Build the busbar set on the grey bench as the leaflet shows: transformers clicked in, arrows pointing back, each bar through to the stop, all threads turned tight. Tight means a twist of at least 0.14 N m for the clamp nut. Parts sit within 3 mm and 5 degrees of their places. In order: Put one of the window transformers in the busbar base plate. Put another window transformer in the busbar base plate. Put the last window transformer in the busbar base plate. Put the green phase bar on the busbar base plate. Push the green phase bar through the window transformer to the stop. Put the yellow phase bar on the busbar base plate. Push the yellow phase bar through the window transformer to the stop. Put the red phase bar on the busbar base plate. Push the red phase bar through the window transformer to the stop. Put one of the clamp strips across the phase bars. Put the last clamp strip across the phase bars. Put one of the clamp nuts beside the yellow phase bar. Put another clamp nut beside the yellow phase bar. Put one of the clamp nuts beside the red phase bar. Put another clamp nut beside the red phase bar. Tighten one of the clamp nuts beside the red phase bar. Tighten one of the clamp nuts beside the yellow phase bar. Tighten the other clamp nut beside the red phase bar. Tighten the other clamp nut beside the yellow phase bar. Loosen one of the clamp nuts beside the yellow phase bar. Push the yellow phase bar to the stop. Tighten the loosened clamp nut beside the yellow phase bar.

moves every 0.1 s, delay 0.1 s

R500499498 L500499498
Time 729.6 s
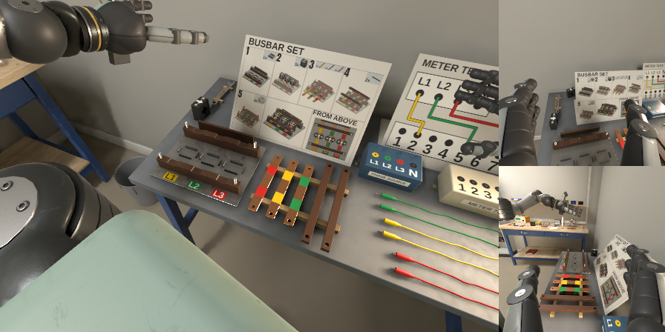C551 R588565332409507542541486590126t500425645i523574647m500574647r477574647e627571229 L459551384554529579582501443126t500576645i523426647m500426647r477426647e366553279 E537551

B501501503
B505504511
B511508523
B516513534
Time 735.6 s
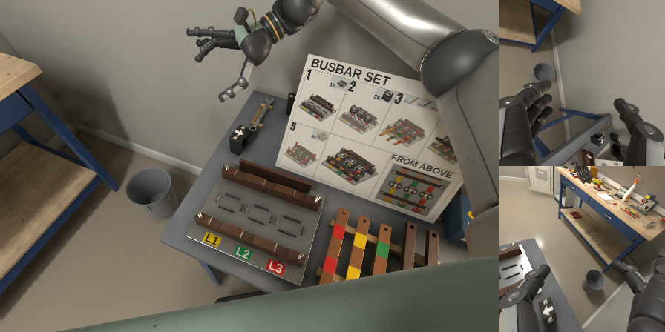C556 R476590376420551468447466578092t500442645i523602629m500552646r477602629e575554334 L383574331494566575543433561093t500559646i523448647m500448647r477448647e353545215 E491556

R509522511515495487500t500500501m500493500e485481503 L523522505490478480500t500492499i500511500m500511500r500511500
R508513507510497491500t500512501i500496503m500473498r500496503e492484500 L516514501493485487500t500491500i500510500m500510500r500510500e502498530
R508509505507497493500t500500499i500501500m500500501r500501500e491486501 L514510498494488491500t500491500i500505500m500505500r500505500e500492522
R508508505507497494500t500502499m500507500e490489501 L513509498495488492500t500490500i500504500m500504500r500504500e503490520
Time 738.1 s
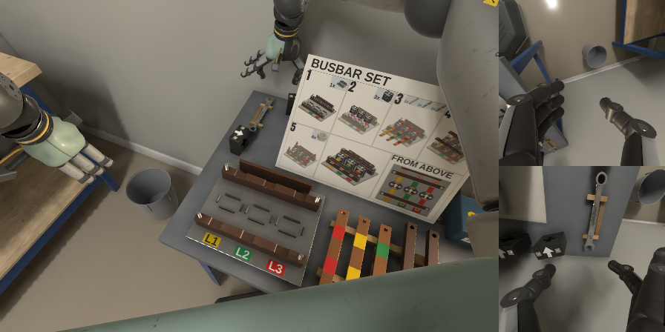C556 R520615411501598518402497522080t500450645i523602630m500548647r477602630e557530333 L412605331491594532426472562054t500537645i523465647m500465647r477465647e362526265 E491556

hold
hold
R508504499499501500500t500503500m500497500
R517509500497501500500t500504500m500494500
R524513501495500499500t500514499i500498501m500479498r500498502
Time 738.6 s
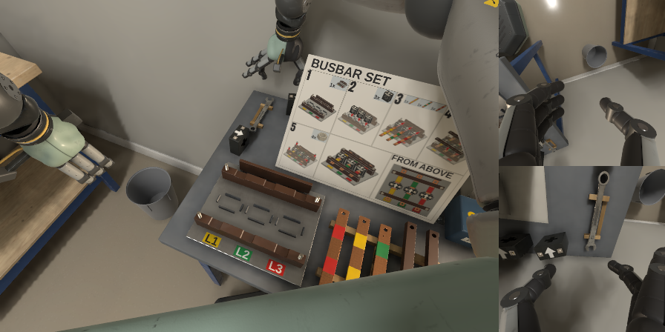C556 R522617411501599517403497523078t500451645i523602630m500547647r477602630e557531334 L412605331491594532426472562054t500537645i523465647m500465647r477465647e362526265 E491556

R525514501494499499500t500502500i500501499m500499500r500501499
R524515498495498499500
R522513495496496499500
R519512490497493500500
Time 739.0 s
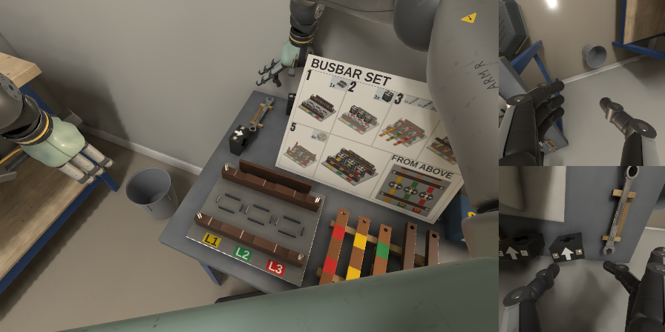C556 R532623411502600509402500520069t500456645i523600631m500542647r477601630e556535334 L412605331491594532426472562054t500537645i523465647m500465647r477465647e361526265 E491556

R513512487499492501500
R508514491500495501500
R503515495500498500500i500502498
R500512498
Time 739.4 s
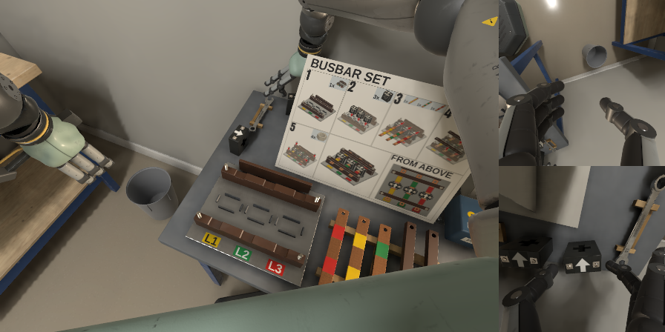C556 R536629407500600507401500512072t500454645i523601631m500544647r477601630e563537335 L412605331491594532427472562054t500537645i523465647m500465647r477465647e361526265 E491556

R500507499
R501503498
R501501498
hold
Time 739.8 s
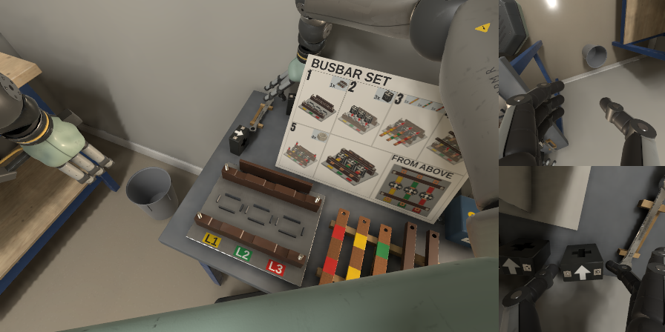C556 R536632407501600507401500511072t500454645i523601631m500544647r477601630e563539335 L412605331491594532426472562054t500537645i523465647m500465647r477465647e361526265 E491556

hold
Rt500501500i500502498m500498500
Rt500504500m500495500
hold
Rt500505500m500495500
Rt500504500m500495500
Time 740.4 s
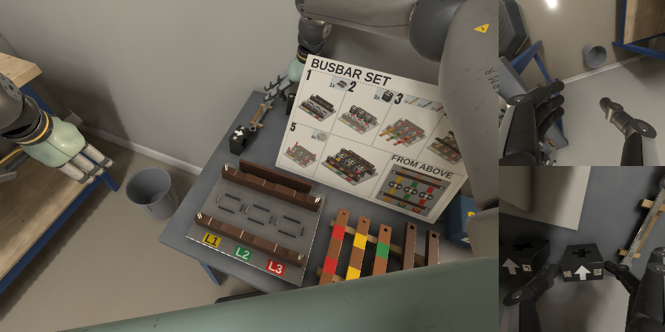C556 R536632407501600507401500511066t500456645i523600631m500540647r477601630e563539335 L412605331491594532426472562054t500537645i523465647m500465647r477465647e361526265 E491556

Rt500505500m500495500
Rt500505500m500499500
Rt500505500
Rt500501500m500498500
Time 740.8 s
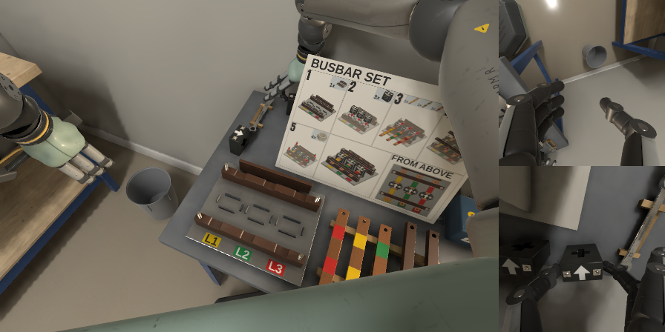C556 R536632407501600507401500511058t500462645i523600631m500538647r477601630e563539335 L412605331491594532426472562054t500537645i523465647m500465647r477465647e361526265 E491556

Rt500514497i500501499m500476495r500499500
Rt500528492i500498502m500456484r500497503
Rt500538485i500495504m500446472r500494505
R500497499500501500500i500493505m500447473r500494505
R496489502500505499500t500539485i500493505m500446472r500494505
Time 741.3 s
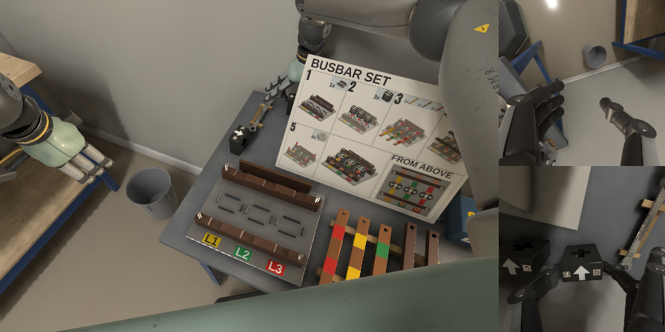C556 R536632407501600507401500511053t500464645i523598634m500534646r477597634e563539335 L412605331491594532426472562054t500537645i523465647m500465647r477465647e361526265 E491556

R489479505501509499500i500493505m500445471r500495504
R476473502502506498500i500493504r500496503
R467472495502500496500e472485497
R463472484503487496500i500496502r500498501
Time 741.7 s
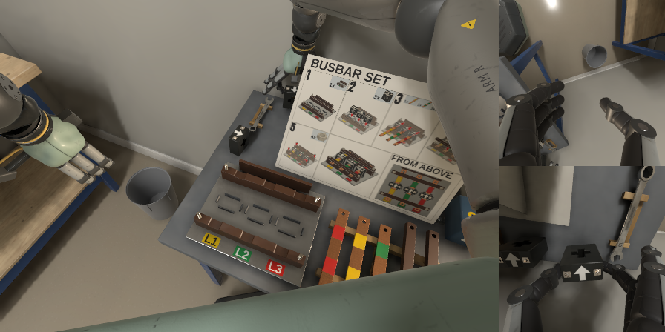C556 R531626409503600508402501520053t500464644i523589640m500535646r477591639e556537335 L412605331491594532426472562054t500537645i523465647m500465647r477465647e361526265 E491556

R464474474504474497500i500494503
R470479465504466498500
R475483461503462498500i500495503r500497502
R480484456503459498500i500496502r500496502e524474489
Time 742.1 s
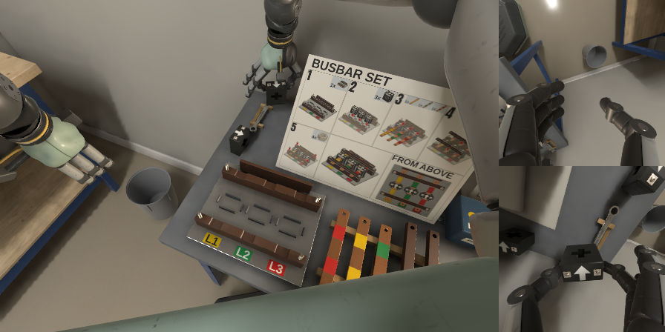C556 R516615400505599515401507488053t500464644i523582643m500535646r477588640e558525332 L412605331491594532426472562054t500537645i523465647m500465647r477465647e362526265 E491556

R484485452504458498500e527475487
R488487446504455497500e528477486
R490489443503453496500r500497502e523480487
R490493441501452495500e514482488
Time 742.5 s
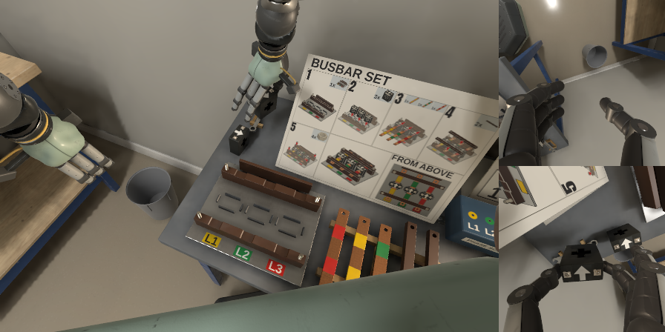C556 R507609377496598522435514425053t500464644i523578645m500535646r477584642e573512325 L412605331491594532426472562054t500537645i523465647m500465647r477465647e361526265 E491556

R488498443500453493500e504486491
R487502443498452492500r500499500e495488494
R486503444497452492500r500501499e489488496
R485505445495452493500e484490498
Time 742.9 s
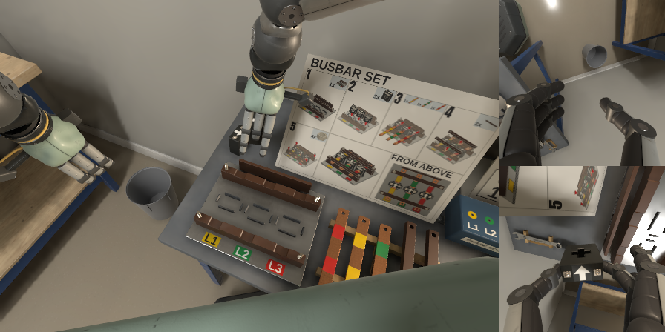C556 R502608356492598518493517402053t500464644i523578645m500535646r477582644e573507322 L412605331491594532427472562054t500537645i523465647m500465647r477465647e361526265 E491556

R484507447494452493500r500498500
R480512452493453494500
R476518458492454496500r500497501
R474524467493458498500r500497501e463510508
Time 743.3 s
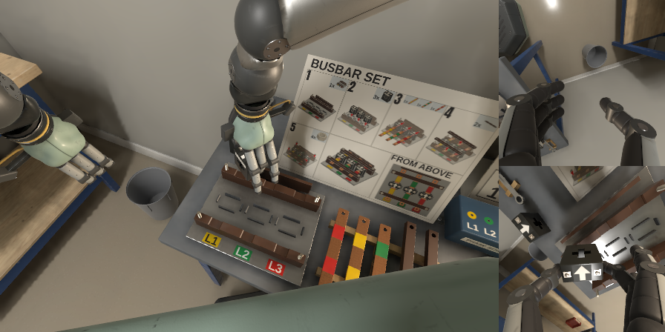C556 R495613333495600504561507421053t500464644i523578645m500535646r477580644e564504322 L412605331491594532426472562054t500537645i523465647m500465647r477465647e361526265 E491556

R477527477494466500500e464513507
R486523487496480500500
R496517495
R501508499
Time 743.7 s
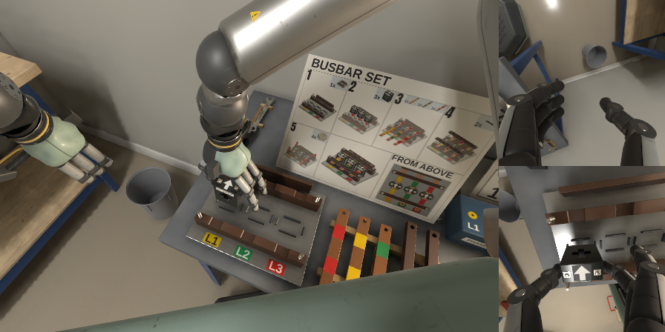C556 R485624323498600493591499460053t500464644i523578645m500535646r477578645e550509325 L412605331491594532426472562054t500537645i523465647m500465647r477465647e362526265 E491556

R502502499
hold
hold
hold
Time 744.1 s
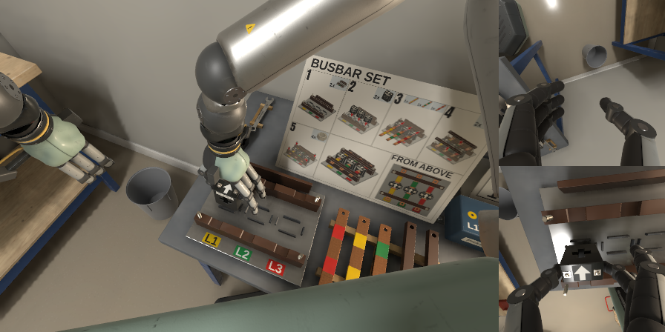C556 R485626322498600493592499460053t500464644i523578645m500535646r477577645e549510326 L412605331491594532427472562054t500537645i523465647m500465647r477465647e361526265 E491556

hold
R502498500
hold
R501498500
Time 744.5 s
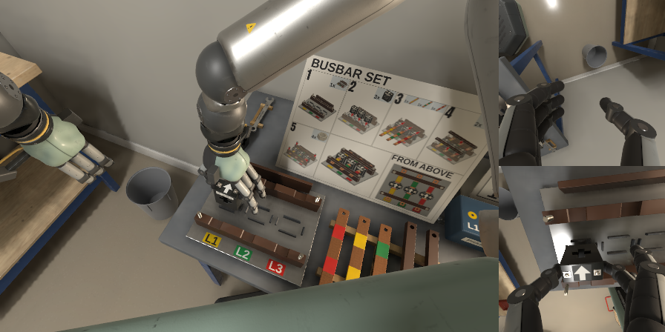C556 R485626323498600493592499460053t500464644i523578645m500535646r477577645e549510326 L412605331491594532426472562054t500537645i523465647m500465647r477465647e362526265 E491556

hold
hold
hold
R502500499500499500500
R502502500
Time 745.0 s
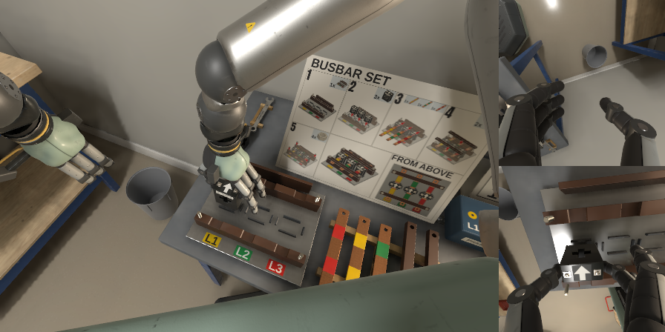C556 R485626323498600493592499460053t500464644i523578645m500535646r477577645e549510326 L412605331491594532426472562054t500537645i523465647m500465647r477465647e362526265 E491556

R501504500499499499500
R501504500
R502504499
R502504499
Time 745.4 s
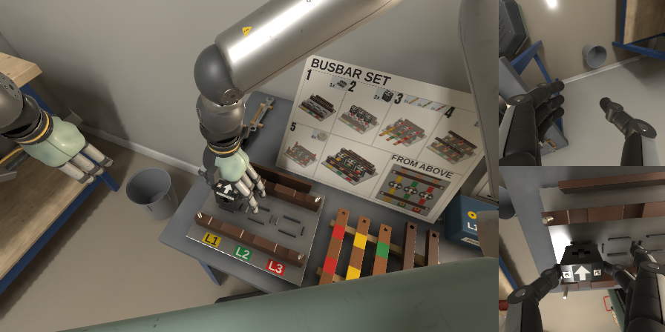C556 R485628323499600492592498461053t500464644i523578645m500535646r477577645e548512327 L412605331491594532426472562054t500537645i523465647m500465647r477465647e362526265 E491556

R501504499
R501504499
R501504499
R502505499
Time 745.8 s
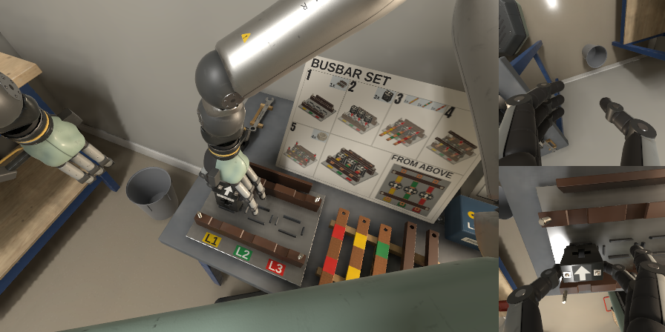C556 R485630323499600492592498461053t500464644i523578645m500535646r477577645e548513328 L412605331491594532426472562054t500537645i523465647m500465647r477465647e362526265 E491556

R502507499
R502509500
R502511500
R502512499
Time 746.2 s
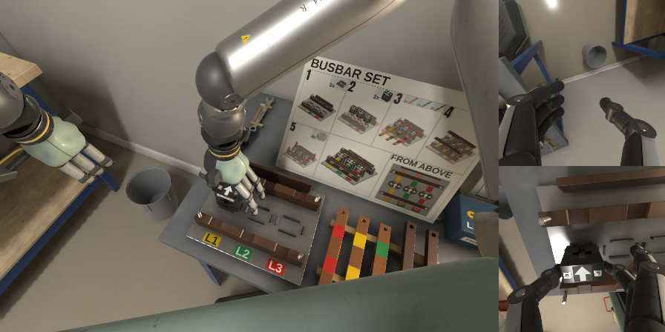C556 R485630324499600492592498461052t500465644i523578645m500535646r477577645e547514328 L412605331491594532426472562054t500537645i523465647m500465647r477465647e362526266 E491556

R503514499
R503515499
R501499500500500500500
R502499500
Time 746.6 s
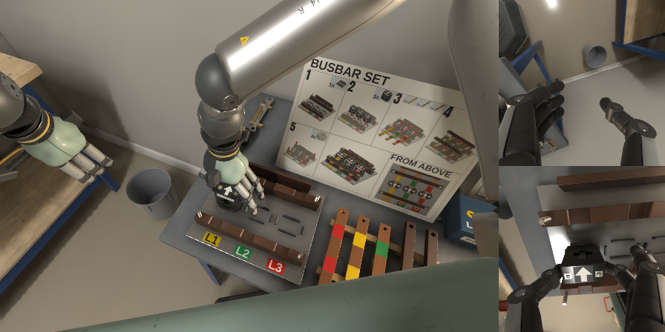C556 R485631324499600492592498461052t500466643i523578645m500536645r477577645e547514329 L412605332491594532426472562054t500537645i523465647m500465647r477465647e362526266 E491556

R502501500
hold
hold
hold
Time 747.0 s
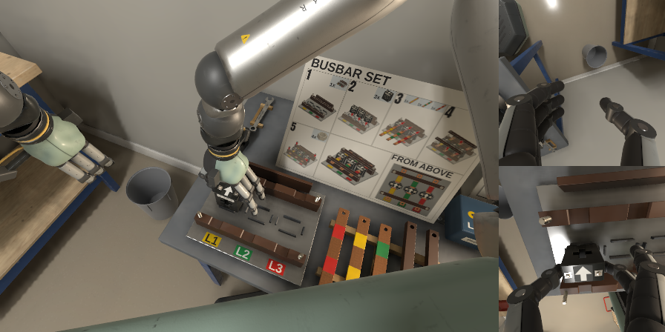C556 R485630323499600492592498462053t500466644i523578645m500536646r477577645e548514328 L412605331491594532426472562054t500537645i523465647m500465647r477465647e362526265 E491556

R503500499t500532489m500450479
Rt500514497m500477495
Rt500500499m500500501
R503498499t500499500
R502489500500501499500m500501500
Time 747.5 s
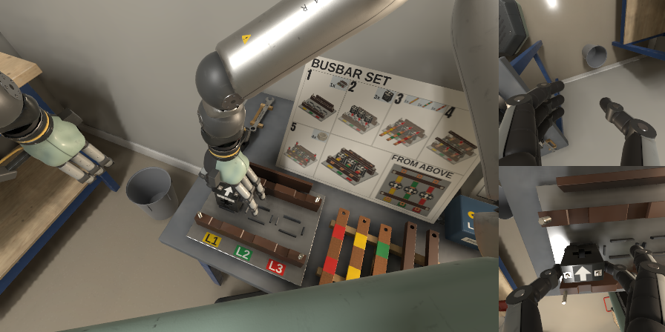C556 R485630323499600492592498462056t500463644i523578645m500537646r477577645e548514328 L412605331491594532426472562054t500537645i523465647m500465647r477465647e362526265 E491556

R503479502500503499500t500501500
R509477515503513500500t500499500i500503499m500502500r500503499
R516482530506526500500t500494500i500508496m500506500r500508496
R520489543507538501500t500490501i500514492m500509500r500513493e523499500
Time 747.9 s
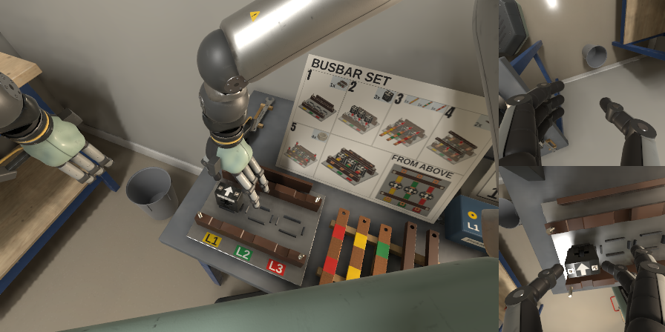C556 R488623328499600495586499449058t500463644i523580645m500538646r477579644e551510326 L412605331491594532426472562054t500537645i523465647m500465647r477465647e362526265 E491556

R521495550508546502500t500491501i500517489m500507500r500514492e522504502
R519499551508549504500m500503500r500512492e520510504
R519500551507550505500i500510492m500501500r500510493e517513505
R519499550506549505500i500506495r500508494
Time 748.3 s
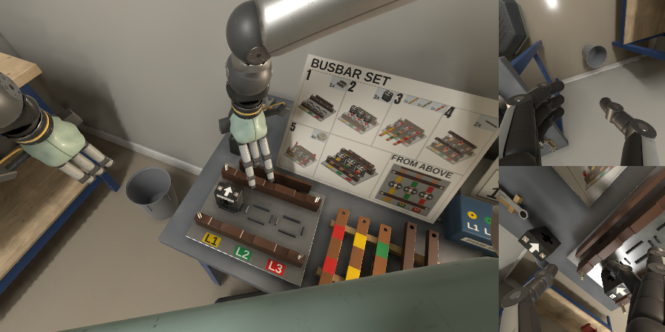C556 R497621352496599510525511404075t500453645i523598633m500546647r477596634e563512327 L412605331491594532426472562054t500537645i523465647m500465647r477465647e361526265 E491556

R519498550506549506500i500504496r500506496
R520498550505550507500r500504497
R521498550503550506500
R520499548502550505500i500501499e492513506
